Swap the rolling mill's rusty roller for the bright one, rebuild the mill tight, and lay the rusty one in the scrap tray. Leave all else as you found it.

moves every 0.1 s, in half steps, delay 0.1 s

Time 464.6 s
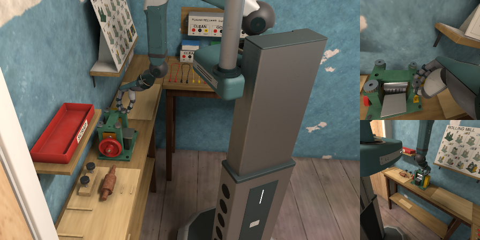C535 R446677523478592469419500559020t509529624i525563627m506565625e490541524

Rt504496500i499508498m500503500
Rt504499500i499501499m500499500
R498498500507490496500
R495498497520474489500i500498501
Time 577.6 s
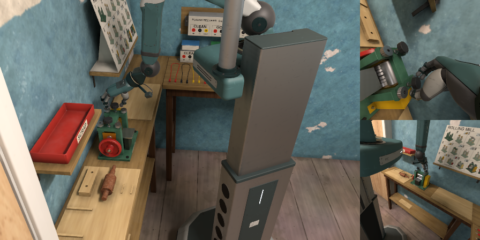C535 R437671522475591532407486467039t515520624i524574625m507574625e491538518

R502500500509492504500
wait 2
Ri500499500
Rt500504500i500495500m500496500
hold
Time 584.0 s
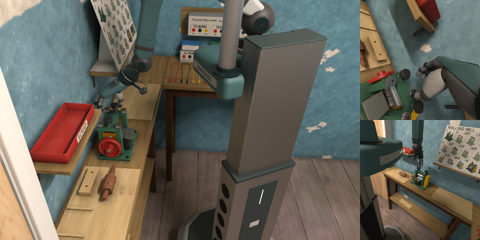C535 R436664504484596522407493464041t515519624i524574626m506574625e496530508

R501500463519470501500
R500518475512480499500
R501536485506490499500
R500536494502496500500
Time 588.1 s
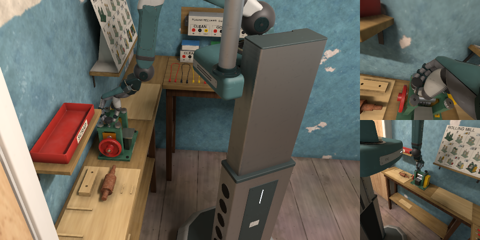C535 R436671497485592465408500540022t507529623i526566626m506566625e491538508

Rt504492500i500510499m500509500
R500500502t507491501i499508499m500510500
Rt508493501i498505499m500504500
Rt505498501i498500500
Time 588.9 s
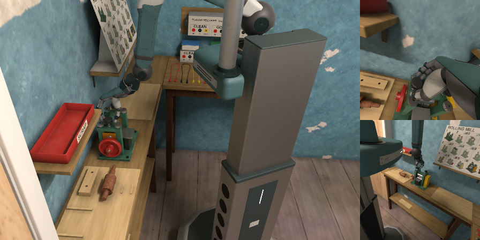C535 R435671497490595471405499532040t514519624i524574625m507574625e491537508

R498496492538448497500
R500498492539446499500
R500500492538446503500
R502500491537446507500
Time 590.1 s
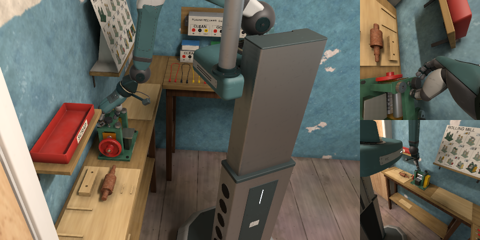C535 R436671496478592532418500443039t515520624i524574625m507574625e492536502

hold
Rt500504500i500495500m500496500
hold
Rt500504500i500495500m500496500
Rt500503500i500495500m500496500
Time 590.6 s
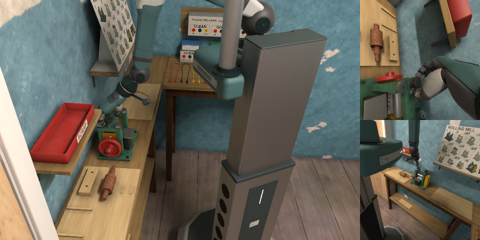C535 R436671496478592532418500443032t515523624i524569625m507571625e492536502

Rt500503500i500495500m500496500
R500500502t500503500i500499500m500496500
Rt500499500m500496500
Rt501504499i499496499m500498499
Rt502517496i499489497m499493497
Rt502526492i498485496m499489495
R500498502493508496500t502523493
R497498503483524490500t502523493m500489496
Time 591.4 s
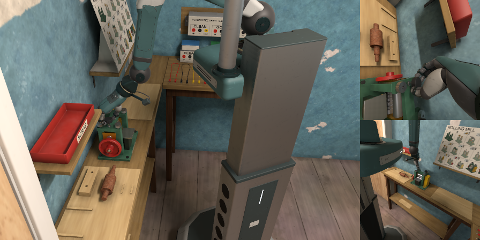C535 R436671496478592532418500443024t515527624i524566625m506566624e492536502

R495496505474534488500t503524492i498485496m500488496
R496496507472540486500t505528490i498485495m500487495
R496498507470542489500t507531488i497483494m499486494
R498498509471544491500t509533487m499485494
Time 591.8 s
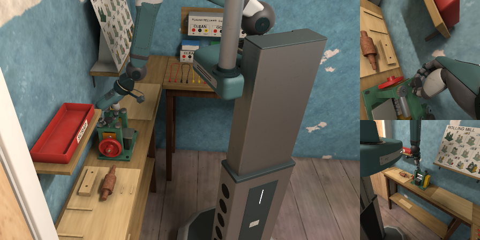C535 R435671496492598519407500463023t511527624i525565625m507566624e493536504

R500498508469544493500t511533487
R500498508470544497500t513532487
R500498508471542499500
R502498508469542501500t517531488i496483494m499484494
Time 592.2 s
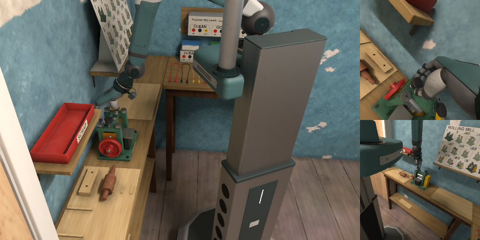C535 R435671497500600497400499496021t506529623i525564625m507565624e492536506

R502498508468544504500
R502500510467542506500t519531487
R504500509471536507500
R504502507477528508500t520532487i497482493m498483492
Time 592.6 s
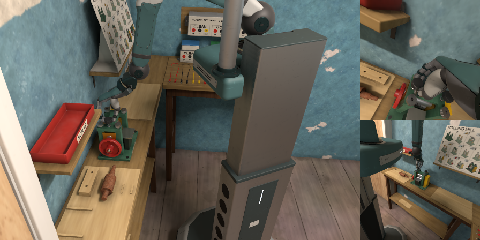C535 R435671497492596474404499527021t506529623i524564625m508566625e492537507

R503502505485518506500
hold
Rt521530487i496480492m498483493
hold
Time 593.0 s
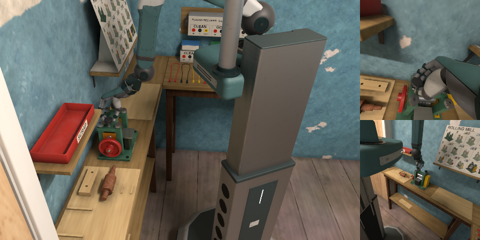C535 R436671497485592465408500540020t507530622i525565626m507566624e491538508

hold
Rt512516496i497489497m500493497
Rt499500500i499500500m501501500
Rt499498500i500502500m501503500
Rt500496500i500504500m501505500
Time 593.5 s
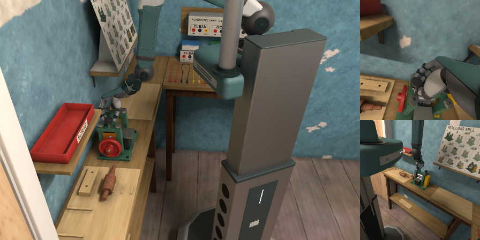C535 R436671497485593465408500540021t507530623i526566626m505565624e491538508

Rt503491500i499509499m501509500
R499500502500500500500t507490501m501510500
Rt507493502i498504500m501505501
Rt505498501m500500501
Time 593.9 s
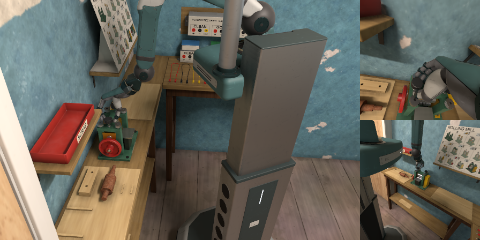C535 R436671497484592465408500540037t509522623i525574625m506574624e491538508

R500498498508492498500i499499500
R499498496521474493500
R497498495533460490500t501501501
R496498493537452493500
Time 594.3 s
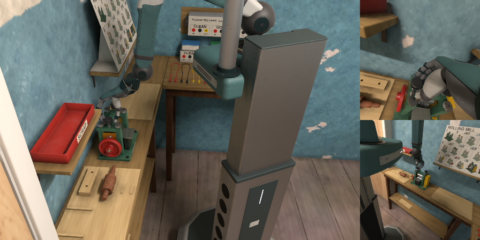C535 R435671497490595471405499532040t514519624i524574625m506574625e491537508

R498498492538448497500t501500500
R500498492539446499500
R500498492538446503500
R502500493537446507500
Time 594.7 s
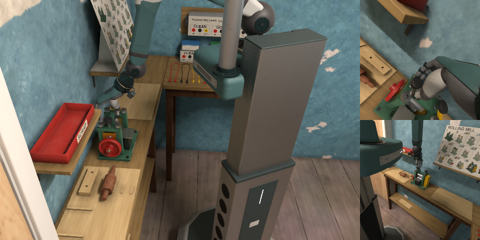C535 R435671497499600498400499493039t515520624i524574625m506574625e493535506

R504502493535448510500
R506502492534452514500
R507502494530460513500
R505502497521472511500
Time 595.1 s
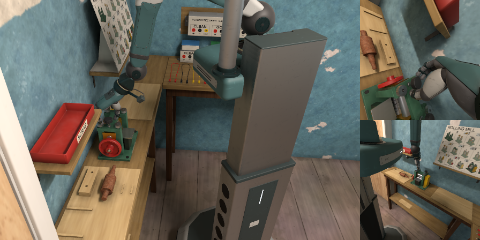C535 R435671496487596524411499455039t515520624i524574625m506574625e493536503

R501500498512484507500
hold
hold
hold
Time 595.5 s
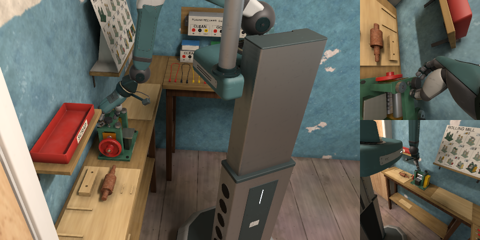C535 R436671496478592532418500443039t515520624i524574625m506574625e492536502

Rt500504500i500495500m500495500
R500500502
Rt500504500i500495500m500495500
Rt500504500i500495500m500495500
Ri500495500m500495500
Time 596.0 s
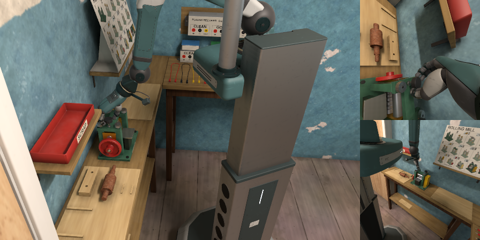C535 R436671496478592532418500443031t515523624i524569625m506569625e492536502

Rt500503500i500499500m500495500
Rt500504499i499497499m500497499
Rt502518495i498491497m500492496
Rt502524492i498487496m499489494
Rt502523493m499489495
R500498500493508498500i499487497m500489496
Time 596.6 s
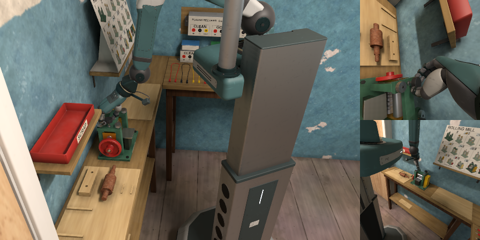C535 R436671496478592532418500443024t515527624i524566625m506565625e492536502

R499496502483524490500m500489496
R497496505474534486500
R497498505472540486500t505526491i497487496m499487495
R498498507470542489500t507530489i497486495m499486494
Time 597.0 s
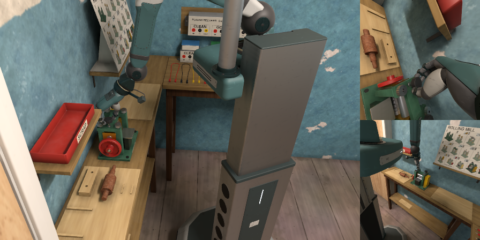C535 R435671496490597521408500460023t512527624i525565625m506565625e493536503

R498496507471542493500t509533487i497484494m499484493
R500498508470542495500t511532487
R500498508470544495500t513532487
R500498508470544497500
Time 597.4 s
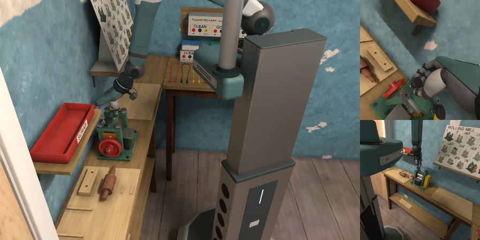C535 R435671497499600500400499491020t507529623i525564625m505564624e493536505

R502498508469544501500
R502498508468542506500t518530488i496484494
R504500507469542508500
R504500507471538507500t522529489m500484493
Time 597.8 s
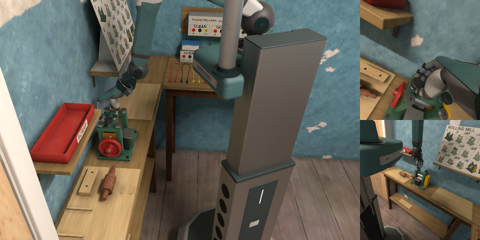C535 R435671497494597477403499523018t504531622i526564625m505564624e492536507

R503500503477528508500t522528489i495482493
R502500500485518506500
Rt524527489i495480492
hold
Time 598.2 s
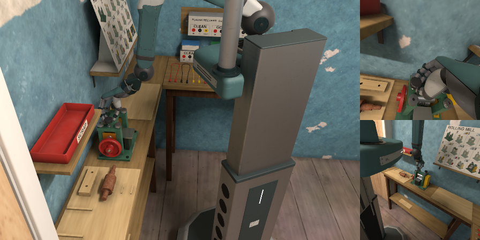C535 R436671498485592465408500540016t504533621i525565625m505563624e491538508

Rt525527489
hold
Rt514514497i498489497m500493498
Rt499500500i500499500m500499500
Rt500498500i500502500m500502500
Rt501496500i500504500m500504500
Rt505490502i499508500m500508500
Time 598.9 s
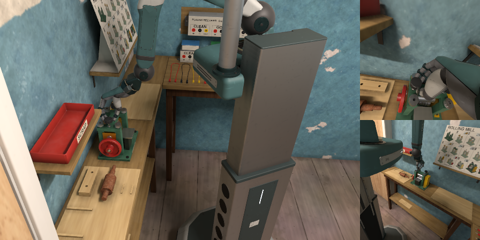C535 R436671498485592465409500540019t502532621i525567626m505564625e491538508

Rt510489502i499508499m501509500
R500500502t511490502i499504499m501508500
Rt508496502m501503501
Ri500499500
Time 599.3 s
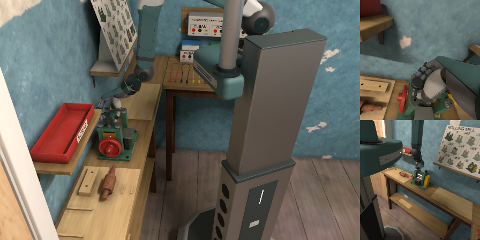C535 R436671497484592465409500540039t511521623i524575625m506574625e491538508

hold
Rm500499500
hold
hold
R496484491500498500500t501494500i500506501m500506500
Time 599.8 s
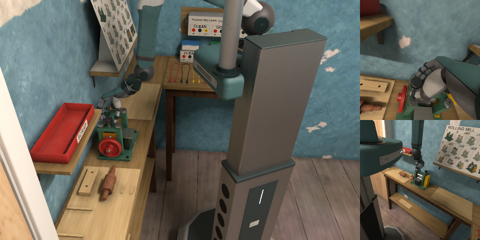C535 R436671498484592465409500541040t515519625i524574625m506574626e491538508

R488472476500496502500
R478490452500490502500i500505500
R472520429500484502500
R482540420500482502500t500499500
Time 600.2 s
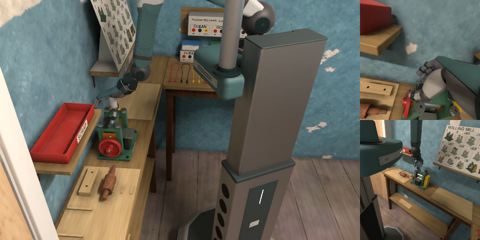C535 R432669490486592464406499535051t515514625i524580626m506580626e492537505

R500548426500484502500
R512544441500488502500
R519540450500490500500
R522546447500488500500
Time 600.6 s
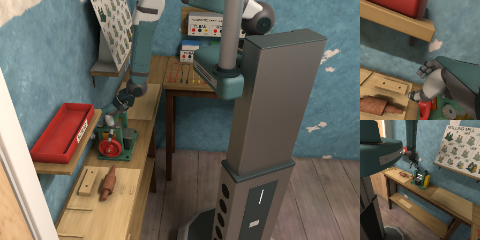C535 R432679476489592464403498525052t515513625i524580625m506580626e489546496

R523554437500486500500
R524560430500484500500
R523562428500484500500
R521556435500486500500
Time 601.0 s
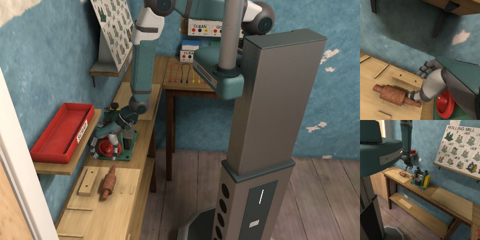C535 R437691462493593463401498514052t515513625i524580625m506580626e488557488

R517546444500488502500
R511532460500490502500
R508520473500494500500
R505510486
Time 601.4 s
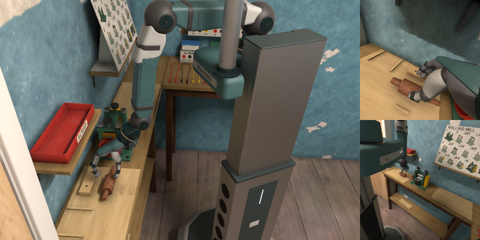C535 R440700451496593463400498505052t515513625i524580625m506580626e489567480

hold
hold
hold
R500512500
R500528500
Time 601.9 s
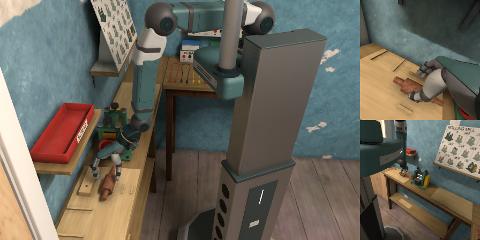C535 R440701450496593463400498505052t515513625i524580625m506580626e489568479

R500532500
R500530500
R500522500
R502514501
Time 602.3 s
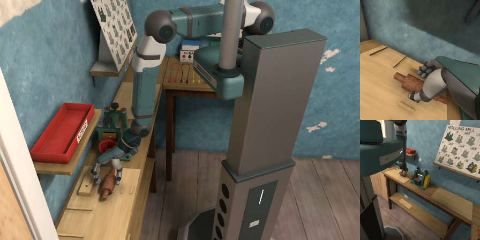C535 R440708450496593463400498505052t515513625i524580625m506580626e489575479

hold
hold
hold
R500500500t500505500i500495500m500494500
hold
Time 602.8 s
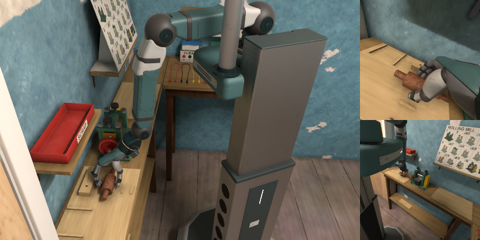C535 R440710450496593463400498505051t515513625i524580625m506580626e489577479

Rt500505500i500495500
Rt500505500i500495500m500494500
Ri500495500m500494500
Rt500499500i500495500m500499500
Rt501516497i499493499m500492497
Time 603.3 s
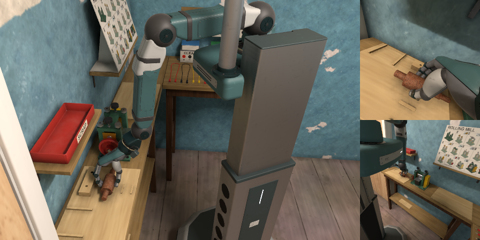C535 R440710450496593463400498505039t515519625i524573625m506573626e489577479

Rt502533490i498486496m499485494
Rt504545482i498479494m499479491
Rt504543482
Rt505544482i498477493m499477491
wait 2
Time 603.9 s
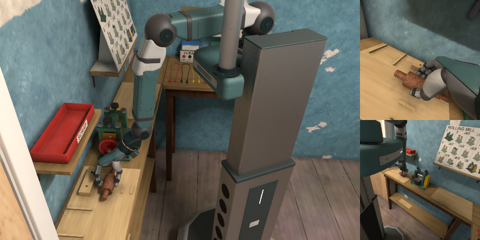C535 R440710450496593463400498505035t515521624i524572625m506572625e489577479

hold
R500476500
R504450499
R518426489500496502500
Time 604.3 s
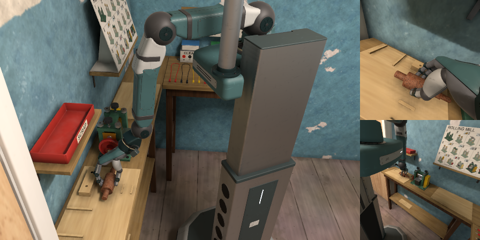C535 R441707450497593463400498505035t514521624i524571625m505572626e489575479

R537408483501490504500
R548402478501488506500
R553404472501486504500
R546404470503486503500
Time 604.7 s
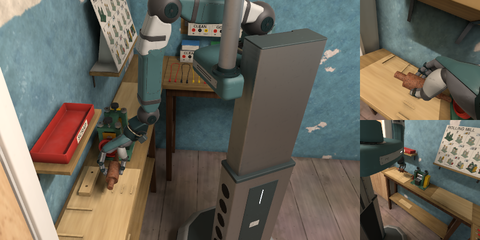C535 R449689446496593463400495498035t514521624i524571625m505572626e492558476

R538400470503486503500
R528396472500490502500
R518394475500492502500
R509396477502492501500
